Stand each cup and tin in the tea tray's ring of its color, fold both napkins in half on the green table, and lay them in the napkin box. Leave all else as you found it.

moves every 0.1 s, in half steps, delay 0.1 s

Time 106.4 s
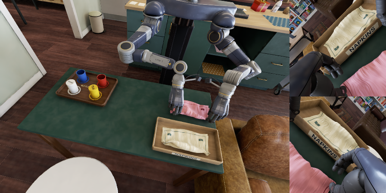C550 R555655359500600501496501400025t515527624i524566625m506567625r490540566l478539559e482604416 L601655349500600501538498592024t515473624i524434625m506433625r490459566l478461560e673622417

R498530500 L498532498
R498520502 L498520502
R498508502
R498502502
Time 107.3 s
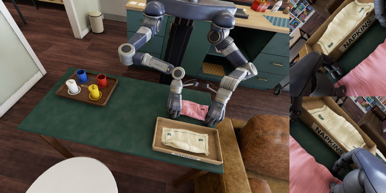C550 R554663359500600501496501400020t515529624i524564626m506564626r490540566l478539559e483607417 L600663348500600501540499592021t515471624i524435626m506436625r490459566l478461560e672626419

R499502515t500504500i500494500m500495500 L504502511t500496500i499506500m500505500e505496505
R501502514i500494500m500495500 L504502509t500497500i499507499m500505500
R501502514t500502501i500493500m500494500 L504504511t500497500i499509499m500505500
R499504516t500503500i500492499m500494499 L504504511t500496500i500508499m500505500
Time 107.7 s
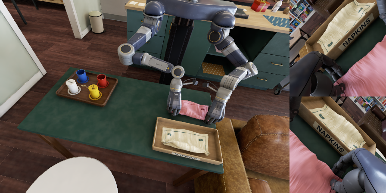C550 R554663361500600501496501400009t515535624i524559626m506558626r490540566l478539559e482607417 L601663350500600501540499592010t515466624i524439626m506442625r490459566l478461560e673625420

R499504518t500504500i499491499m500494500 L504502511i500507499m500505500
R501504516502498500500t500504500i499492498m500494500 L503504514t500496500i499508499m500505500
R501504516t500504500i499492498m500495500 L502504512t500496500i499507499m500505500
R499504518t500505500m500498499 L504504511t500496500i499507499m500506499
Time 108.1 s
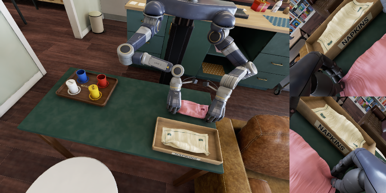C550 R554662364500600501497501400000t515537625i525551626m507553627r490540566l478539559e481608418 L602663352500600501540499592001t515462624i525445627m506448626r490459566l478461560e674626422

R499504518t500504499i499497499m499497498 L505504513t500495500i499508498m500506499
Rt501510497i498495498m499492497 Lt500494500
Rt501516495i497491497m499488496r500500497l501500497 Lt500493500
Rt502521492i496490496m499487494 Lt500490497i498505498m499506497r500500499l501500499
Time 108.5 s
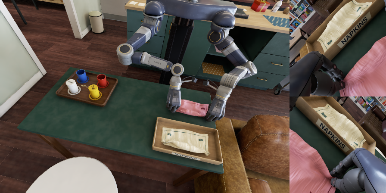C550 R554662365500600501497501400000t515537625i525550626m507552627r490540565l479539559e480608419 L602662353500600501540499592000t515462626i525449626m507448627r490459566l478461560e675626423

Ri496490496r500500497 Lt501483494i497509497m498510495r500500497l501500497
Rm498488494r500500497l501500498 Lt502478490i496512495m498513493
Rl500500498 Lt502478491r500500497l501500497
Rr500500497l500500498 Lr500500497l501500498
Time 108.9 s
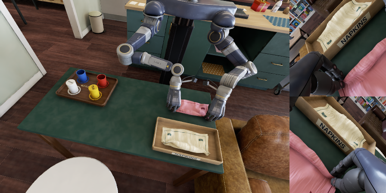C550 R554662366500600501497501400000t515538625i524551626m508551626r491540561l479540555e481608419 L602663353500600501540499592000t515461625i525451625m505449626r490460563l479461557e674626423

Rr499500497l500500498 Li496510496l500500498
Rl500501498 Lr500500497l500500498
Rr500501498l500501498 Ll500500498
Rr500501498l500501498 Lr500499497l500499498
L501502504r500499497l500499498
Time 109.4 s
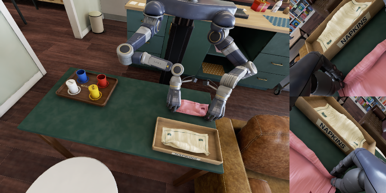C550 R554662366500600501497501400000t515538625i524551626m508550626r490541558l478541552e481608419 L602663353500600501540499592000t514461625i524451625m505450626r490460560l479460554e674626423

R503500504r500501499l500501499 L499500504
R503492504 L498492502r500499498l500499499
R503480504r500502499e501482494 L498478502l500499499
R503468504 L497466505r500499499
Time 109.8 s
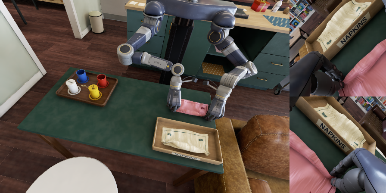C550 R555662366500600502497502400000t515538625i524550626m508550626r490542556l478542551e481607418 L602662353500600502540498592000t514461625i524451625m505450626r490459557l478459552e675625422

R502464502 L497464505r500499499
R500468502 L498470502
L498482500
R498494502
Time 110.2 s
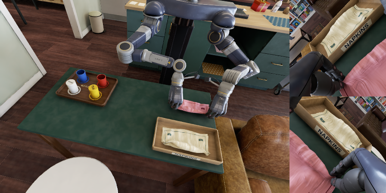C550 R555655366500600501497501400000t515538625i524550626m508550626r490543556l478542551e481604417 L602655353500600501540499592000t514461625i524451625m505450626r490458556l478458551e675623421

hold
hold
hold
R498476500500502500500 L498476500e504482489
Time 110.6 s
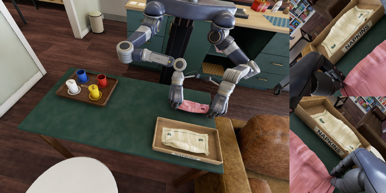C550 R555655366500600501497501400000t515538625i524550626m508550626r490543556l478542551e481604417 L602655353500600502540498592000t514461625i524451625m505450626r490458556l478458551e675623420

R498452498 L498450498498502500500e504468481
R499430496498502500500 L499428496498504500500e504460477
R499416494498504500500 L499416496500504500500e499454472
R496410491 L495410493500504500500e494452467
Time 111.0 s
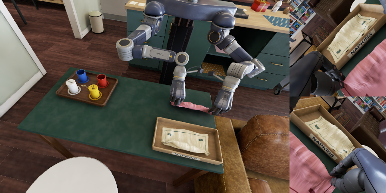C550 R555640365500600501494501400000t515538625i524550626m508550626r490543556l478542551e481596415 L602640352500600501542499591000t514461625i524451625m505450626r490458556l478458551e676614415

R491414483498502500500 L491414485e489448463
R478426461 L481426465498500500500e477448455
R468442439500498500500 L469442447498498500500
R459466424500494500500 L461466434500496500500
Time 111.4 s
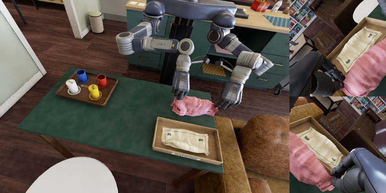C550 R552625358500600500494500400000t515538625i524550626m508550626r490543556l478542551e482589415 L599625346500600500542500591000t514461625i524451625m505450626r490458556l478458551e673606409

R456488419500494498500e498498500 L458488429500494500500
R459514426500496498500e500508500 L463512434498494500500
R468534439498496500500 L471534446498494500500
R482552461496496501500 L483554467
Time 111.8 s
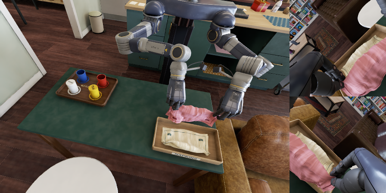C550 R543625341500600501498501400000t515538625i524550626m508550626r490543556l478542551e482588415 L590625331500600501539500592000t514461625i524451625m505450626r490458556l478458551e662600399

R492560479494498501500 L492560479494500501500e492530502
R494560481492500502500 L494560481490500502500e497532507
R495556473488502502500 L495556473488500502500
R493552465484500503500 L493552465484500503500
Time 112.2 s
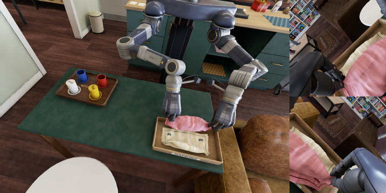C550 R541638334499600496499496400000t515538625i524550626m508550626r490543556l478542551e482596415 L588638325499600496538504593000t514461625i524451625m505450626r490458556l478458551e659606398

R491550461482500503500 L491550461482500503500
R491546461480500504500e508526500 L490546459480500504500
R492546459480500504500e512526500 L490544459480500504500
R492544459480500504500e518526497 L492544459480500504500
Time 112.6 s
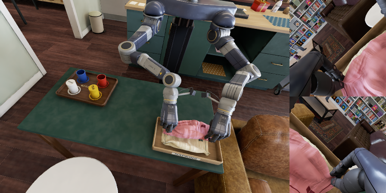C550 R539649324496599483500483401000t515538625i524550626m508550626r490543556l478542551e484602415 L586649315497599483538517591000t514461625i523451625m505450626r490458556l478458551e657614399

R491542461482500503500 L492542461480500504500
R492532467484500501500 L492532467484500503500
R495522476486500501500 L494522477488500502500
R496510489 L496508489492500502500
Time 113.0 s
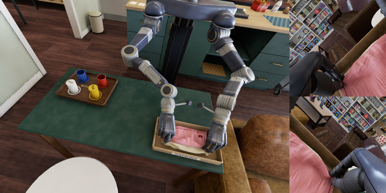C550 R537658315494595470500470405000t515538625i524550626m508550626r490543556l478542551e488609415 L584658305494595471538529588000t514461625i523451625m505450626r490458556l478458551e652621400

L500500498
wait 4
Lt503479492
Rt502514495i498495498m498496496r500499502l500499501 Lt502486494i499504498m501504496r500500502l500501501
Rt501501498i500506500m499507498r500499504l501497503 Lt502500498i501491501m501493499r500502506l500501503
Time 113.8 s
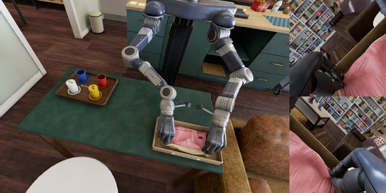C550 R537658314494595469500469405000t515538625i524550626m508550626r490543556l478542551e488609415 L584658305494595469537531588000t514461625i523451625m505450626r490458556l478458551e652622400

Rt500491499i500512500m499515499r500497507l501498507 Lt501510499i501485501m501485500l501503506
Rt500489500i500515500m499514500r500498507 Lt500513500i500485500m500485500r500501507l501502507
Rt500490501i500511500l500500504 Lt500511501i499490499m500490500
Rm500503500l500500502 Lt500504500i499496499m500497500r500500502
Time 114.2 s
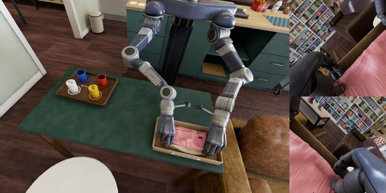C550 R537658314494595469500469405021t515529624i524565626m506566625r490540564l479539558e488609415 L584658305494595469537531588021t515471624i524435626m506434625r490459565l479461559e652622400

Rt500499500i500501500r500500502 Lr500500502
Rm500499500
Ri500499500 Li500501500
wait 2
R498486502506500499500t500491500i500508500m500508500 L500488502506500499500t500509500i500491500m500491500
R498472500514500497500t500483500i500517500m500517500 L500474502514500497500t500517500i500483500m500484500e494462477
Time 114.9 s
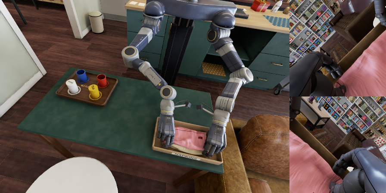C550 R537658314494595470500470405022t515528624i524565626m506566625r490540566l479539559e488608414 L584658305494595470537530588022t515472624i523435625m506434625r490460566l479461559e652621400

R498458500524500495500m500515500 L500458500524500495500
R498448502529500494500 L500448502529500492500t500509500
R492438514529500494500e515452485 L510436510531500494500
R481432528527498495500e497452494 L524430520527500495500
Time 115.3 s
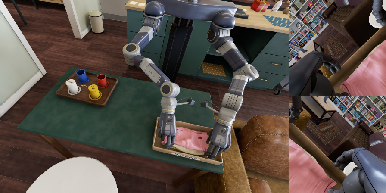C550 R537650314497599485499485401054t515513624i524581626m506581625r490540566l479539559e491602412 L585651305497599485538515591054t515487624i523419625m506419625r490460566l479461559e649611395

R466432547518496497500 L545432532518502497500
R457438561508494498500 L561438543508504498500
R450444567504496499500 L570442548
R448446569502496500500 L570444548502502500500e561484533
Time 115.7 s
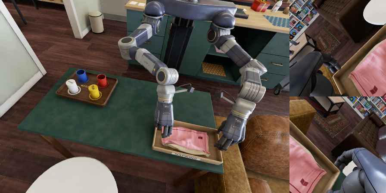C550 R531636324500600499502499400056t515511624i524582626m506582625r490540566l479539559e483594414 L594636312500600499539501592055t515488624i523418625m506418625r490460566l479461559e654603395

R450448567500494500500 L570448546502502500500e555482532
R453450562500494500500 L565450542500504500500e549488533
R463460550 L551460535e535492526
R472474536502498500500 L535474526e521494516
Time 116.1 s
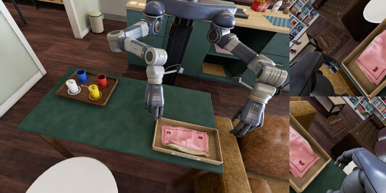C550 R520625338500600499506499400056t515511624i524582626m506582625r490540566l479539559e468591424 L609625322500600500541501591055t515489624i523418625m506418625r490460566l479461559e668600402

R485486519 L517486513e509492506
Le500494498
hold
hold
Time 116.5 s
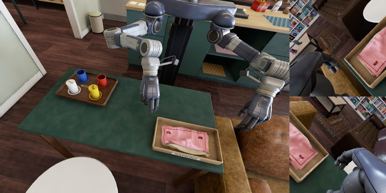C550 R516621343500600500507500400056t515511624i524582626m506582625r490540566l479539559e465590428 L614621325500600500542500591055t515489624i523418625m506418625r490460566l479461559e671599405

L500498502
hold
hold
hold
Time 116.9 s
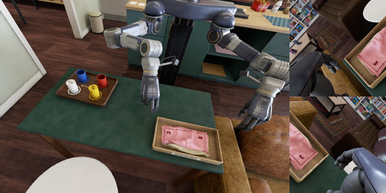C550 R516621343500600500507500400056t515511624i524582626m506582625r490540566l479539559e465590428 L614621325500600500542500591055t515489624i523418625m506418625r490460566l479461559e671599405

hold
hold
hold
hold
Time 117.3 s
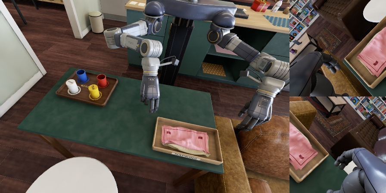C550 R516621343500600500507500400056t515511624i524582626m506582625r490540566l479539559e465590428 L614621325500600500542500591055t515489624i523418625m506418625r490460566l479461559e671599405

done
